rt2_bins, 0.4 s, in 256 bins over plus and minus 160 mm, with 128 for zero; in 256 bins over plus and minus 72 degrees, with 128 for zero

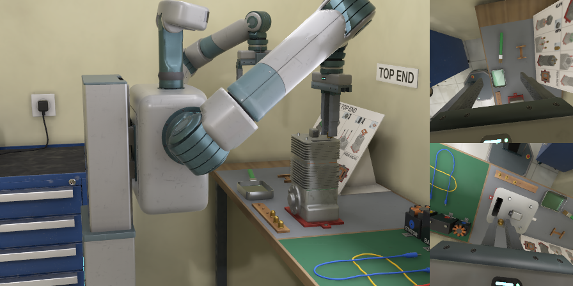R 518 66 1118, 0 0 -100, -19 98 0, 22. L 420 434 1165, 0 0 -100, 100 -2 0, 108. Base. Camera -190 -1444 1428, 23 95 -21, 97 -24 0

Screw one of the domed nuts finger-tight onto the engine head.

0 129 128 128 128 128 218 211 128 128 128 128 128 128 41 128 128 128
